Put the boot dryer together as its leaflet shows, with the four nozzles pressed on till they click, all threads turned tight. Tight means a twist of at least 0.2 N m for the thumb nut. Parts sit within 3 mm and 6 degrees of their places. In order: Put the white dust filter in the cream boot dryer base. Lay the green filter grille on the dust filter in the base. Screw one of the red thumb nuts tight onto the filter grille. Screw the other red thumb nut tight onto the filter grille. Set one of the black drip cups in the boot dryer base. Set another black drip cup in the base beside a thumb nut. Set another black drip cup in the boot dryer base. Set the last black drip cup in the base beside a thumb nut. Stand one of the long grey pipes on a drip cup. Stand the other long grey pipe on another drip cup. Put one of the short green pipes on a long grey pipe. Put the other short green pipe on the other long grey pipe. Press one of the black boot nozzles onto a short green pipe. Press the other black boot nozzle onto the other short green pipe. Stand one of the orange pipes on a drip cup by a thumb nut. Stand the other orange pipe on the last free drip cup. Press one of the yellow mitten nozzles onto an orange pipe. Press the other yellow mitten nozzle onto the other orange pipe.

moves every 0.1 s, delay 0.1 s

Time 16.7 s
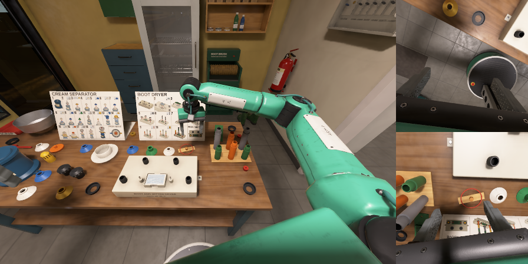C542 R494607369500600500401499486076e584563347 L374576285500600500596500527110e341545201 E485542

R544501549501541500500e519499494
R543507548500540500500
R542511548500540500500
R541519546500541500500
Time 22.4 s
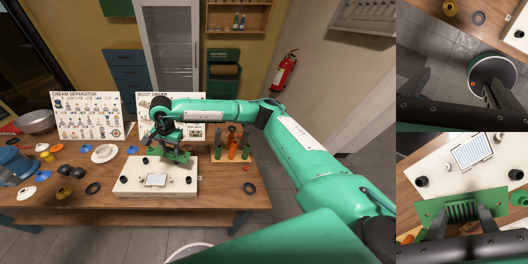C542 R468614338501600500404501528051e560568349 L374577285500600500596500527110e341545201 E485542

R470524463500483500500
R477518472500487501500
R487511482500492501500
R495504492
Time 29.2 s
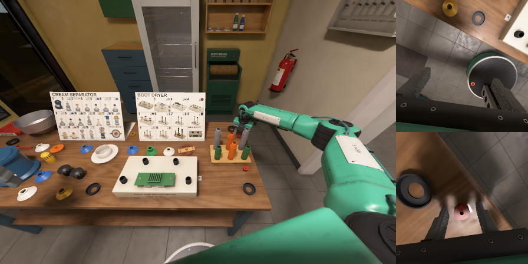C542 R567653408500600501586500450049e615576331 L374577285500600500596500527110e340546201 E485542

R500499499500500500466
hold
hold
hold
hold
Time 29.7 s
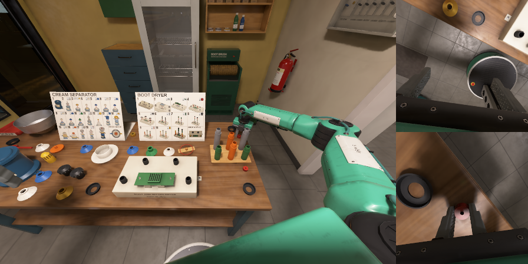C542 R567653408500600500586500450025e615576331 L374577285500600500596500527110e340546201 E485542

hold
R501493499
R501483499
R499474500
R497469502
R490462502499496500500
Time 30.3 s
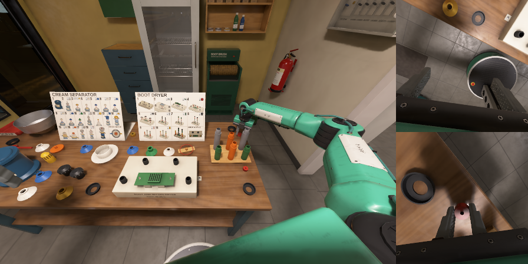C542 R567648408500600501586500450025e616574330 L374577285500600500596500527110e340546201 E485542

R480454501499490500500e492482508
R467450496500485500500e489480510
R457454489500483500500e486482511
R449462482500483500500
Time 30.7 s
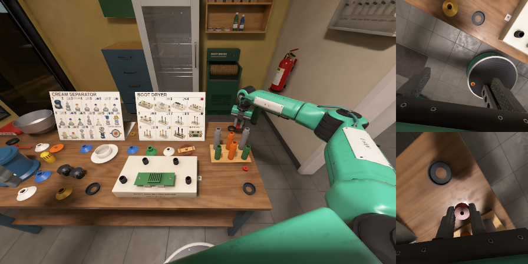C542 R559630409500600500592500461025e614567333 L374577285500600500596500527110e340546201 E485542

R445470478499482500500
R443477474499482500500
R441481471500482500500
R441486469500482501500
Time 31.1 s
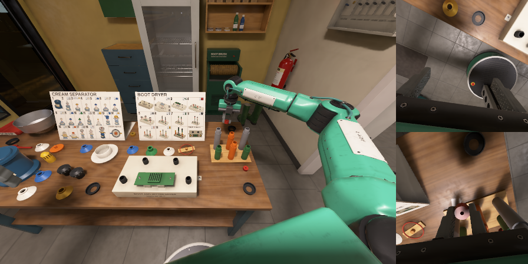C542 R537616400501600500599499485025e606562338 L374576285500600500596500527110e340546201 E485542

R442489468500483501500
R442493466500483500500
R443495465500482500500
R443498464499482500500e464497512
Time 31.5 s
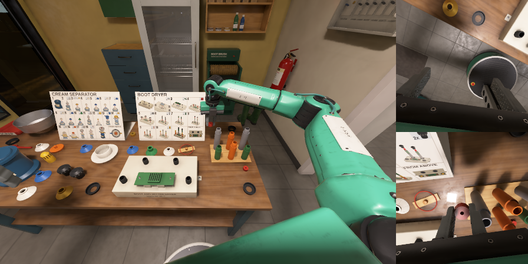C542 R513612387500600500599499510025e595561343 L374577285500600500596500527110e340546201 E485542

R445499463499483501500
R446501462500483501500
R446503461500482501500
R447505460500482500500
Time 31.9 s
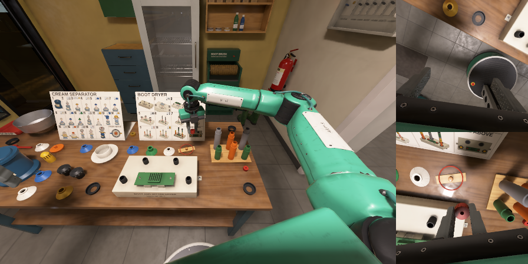C542 R489612372500600500594500535025e579560348 L374577285500600500596500527110e341546201 E485542

R448507459500482500500
R449508457500482500500
R451509456500483501500
R452511454500482501500
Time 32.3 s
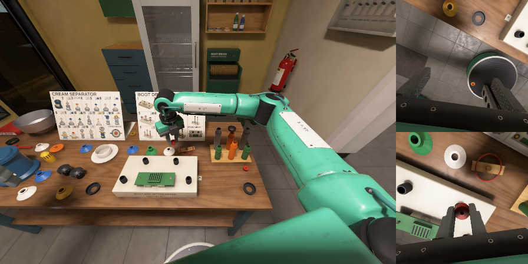C542 R467615355501600500581499558025e560562350 L374577285500600500596500527110e341545201 E485542

R454512454500482501500
R458513453499483500500
R462514454499484500500
R469513460500486501500
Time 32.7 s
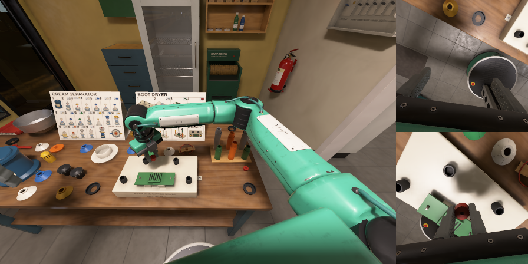C542 R448620336501600500564500577025e540565348 L374577285500600500596500527110e341545201 E485542

R478510468500489501500
R488506479500494501500
R496503490
R500500497500499500500
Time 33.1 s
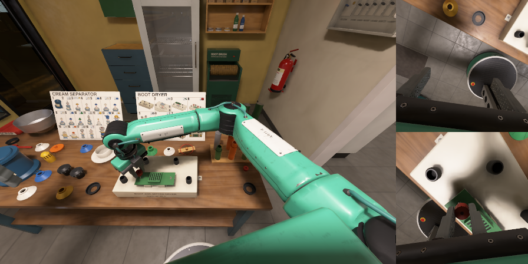C542 R438625322500600499551500586025e528568344 L374577285500600500596500527110e341545201 E485542

R501499500
hold
hold
R501500500
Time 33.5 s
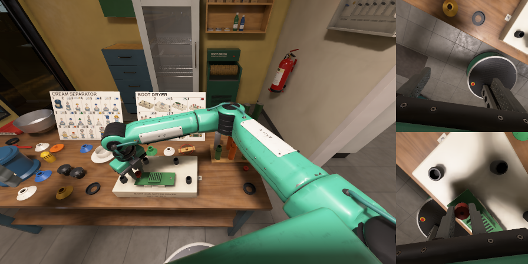C542 R437625322500600499550500587025e528568344 L374577285500600500596500527110e341545201 E485542

R501502500501500501500
R501505499
R501505499501500501500
R501505500
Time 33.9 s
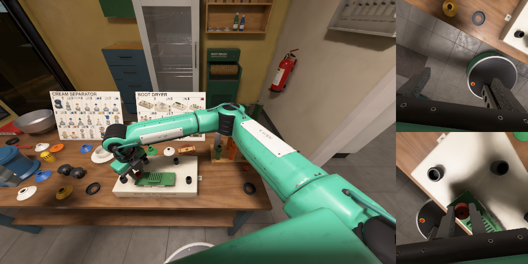C542 R437627322500600500550500587025e528568344 L374577285500600500596500527110e341545201 E485542

R501505500
R501505499
R501504499
R501505499
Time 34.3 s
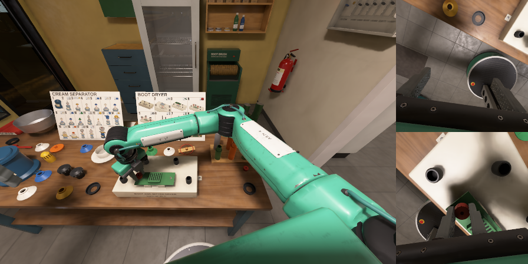C542 R437629322499600501550500587025e528570344 L374577285500600500596500527110e341545201 E485542

R501504500
hold
hold
R501500500500524501500
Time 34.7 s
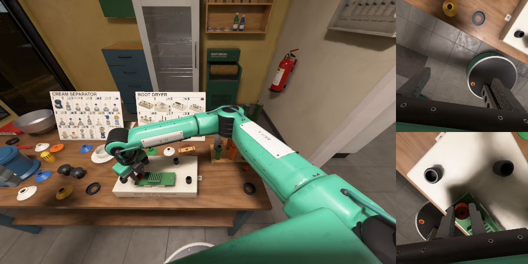C542 R437630322499600500550500587025e528570344 L374577285500600500596500527110e341545201 E485542

R501500500500549501500
R501500500500560501500
R501500500499560501500
R501500500499561501500
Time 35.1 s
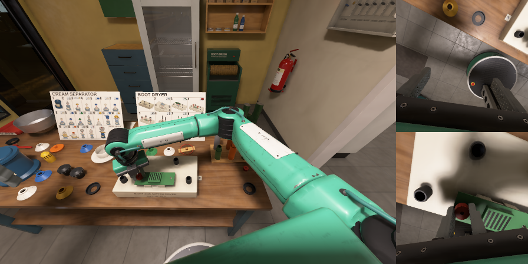C542 R437630322500600501592500539025e528572344 L374577285500600500596500527110e341545201 E485542

R501499500499561501500
R502499500500562501500e501513498
R501499500500561501500
R501499500500561502500
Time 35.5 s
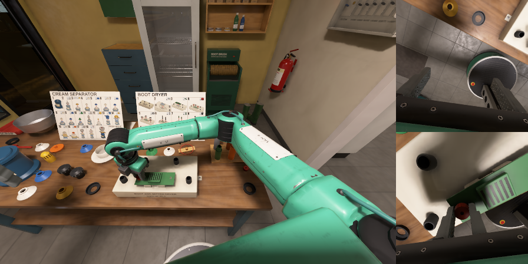C542 R438630322500600501589500454025e528575343 L374577285500600500596500527110e341545201 E485542

R501499500500560502500
R501499500500560501500
R501499500500560501500
R501499500500560501500
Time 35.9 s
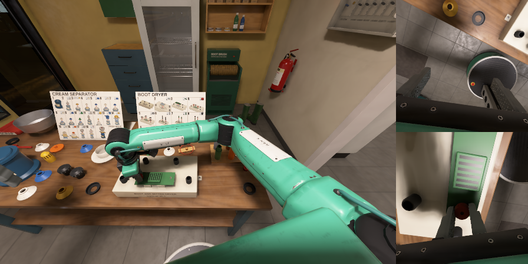C542 R438630322500600501522501403025e528580343 L374577285500600500596500527110e341545201 E485542

R501499500500560501500e499517495
R501499500500561501500
R501499500499561501500
R501499500499561501500
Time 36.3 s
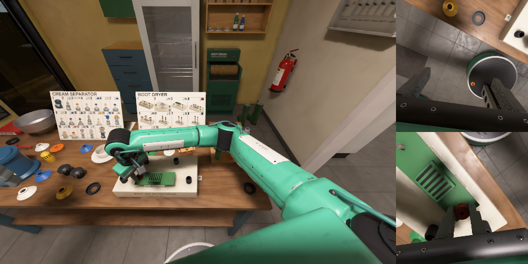C542 R438630322500600501440501420025e528586341 L374577285500600500596500527110e341545201 E485542

R501499500500561501500e499502499
R501499500500560501500
R501499500500560501500e499505498
R501499500500561501500e500498501
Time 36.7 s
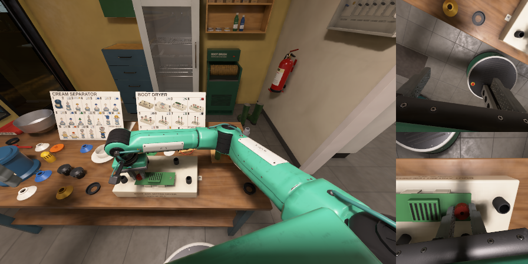C542 R437630321500600501400500494025e528589340 L374577285500600500596500527110e341545201 E485542

R501499500500561502500
R501499500500560502500
R501499501500556501500
R501499500500537501500
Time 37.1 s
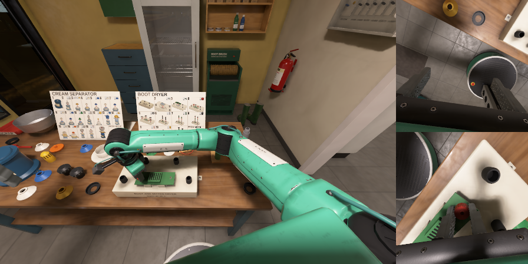C542 R437630321499600501430499572025e528590339 L374576285500600500596500527110e341545201 E485542

R501499500500515501500
hold
hold
R502499500500475500511
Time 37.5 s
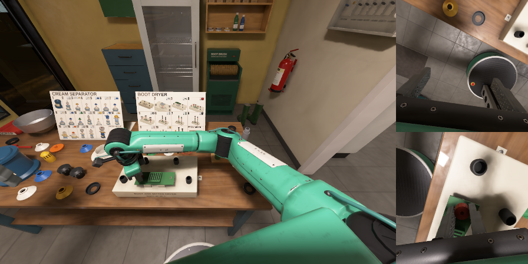C542 R437630322499600501448499586025e528593338 L374576285500600500596500527110e341545201 E485542

R502499500501451500500
R502499500501439500500
R501498499501438499500
R501498499501438499500
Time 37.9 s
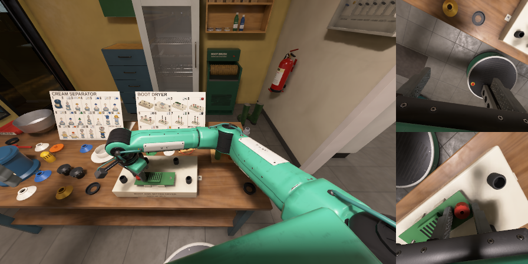C542 R437630322499600501406499535036e528588340 L374576285500600500596500527110e341545201 E485542

R501499499501439500500
R501499500500439500500
R501499499500439500500
R501499499501439500500
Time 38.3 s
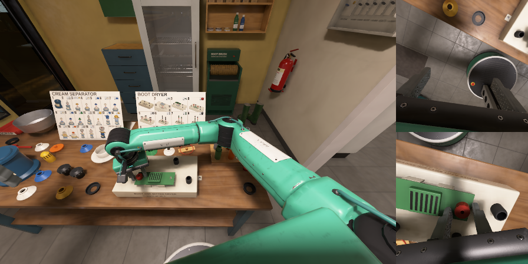C542 R437630322499600501413500451036e529582342 L374576285500600500596500527110e341545201 E485542

R501499499501439500500
R501499499501438499500
R501499499501439499500
R501498500501439500500
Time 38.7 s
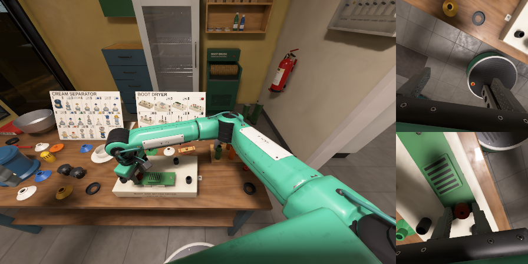C542 R437630322499600501483501401036e528577343 L374576285500600500596500527110e341545201 E485542

R501499499500439500500
R501499499500439500500
R501499499501439499500
R501499500501439499500
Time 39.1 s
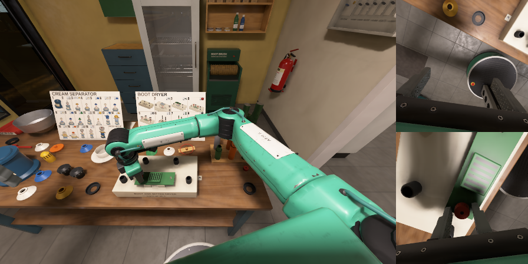C542 R437630322499600501565501424036e528572344 L374576285500600500596500527110e341545201 E485542

R501498499501439500500
R501499499500439500500
R501499499500439499500
R501499500501438499500
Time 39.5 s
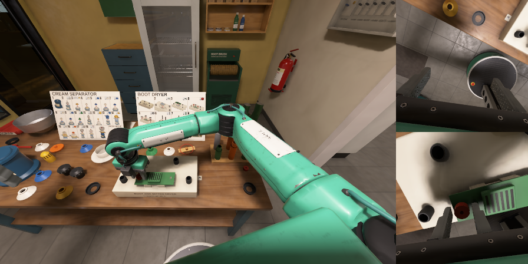C542 R437630322499600501600501502036e528569344 L374576285500600500596500527110e341545201 E485542

R501499500501439500500
R501499500501439500500
R501499499501439499500
R501499499501439499500
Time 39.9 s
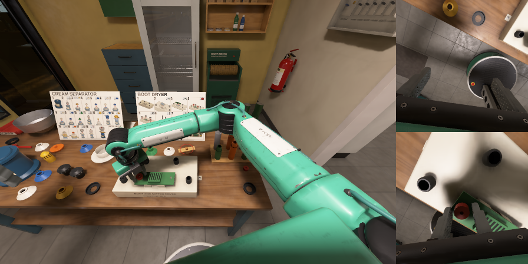C542 R437630322499600501563500578036e528566344 L374576285500600500596500527110e341545201 E485542

R501499499501442499500
R501499500500463500500
hold
R501499500500498500500
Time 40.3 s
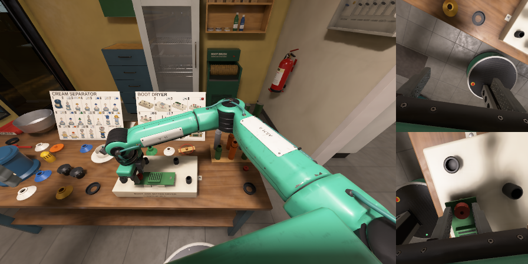C542 R437630322499600501502499600036e528564344 L374576285500600500596500527110e341545201 E485542

R501499499
R501499499500504500478
R502499499500525500500
R502499499500547501500e499509499
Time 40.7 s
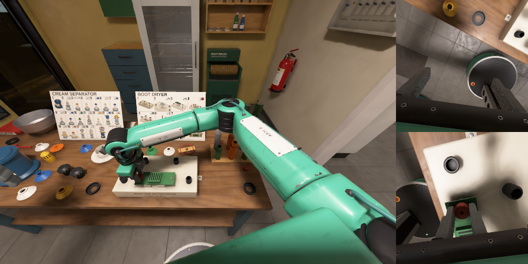C542 R437630322499600501507499600025e527564344 L374576285500600500596500527110e341545201 E485542

R502499500499558501500
R502499499499561501500
R501499499499561501500
R501499499499561501500
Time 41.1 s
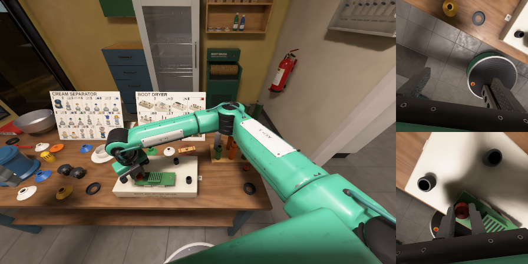C542 R437630322499600501578500562025e528567344 L374577285500600500596500527110e341545201 E485542

R501499499499561501500
R501499499499561501500
R501499499499561501500
R501499499499561501500
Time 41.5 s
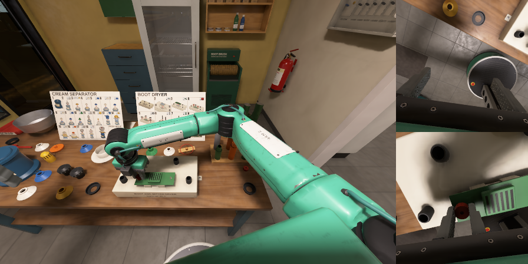C542 R437630322500600501598500480025e528570344 L374577285500600500596500527110e341545201 E485542

R501499499500562501500
R501499499500561501500
R501499499500561501500
R501499499500561502500
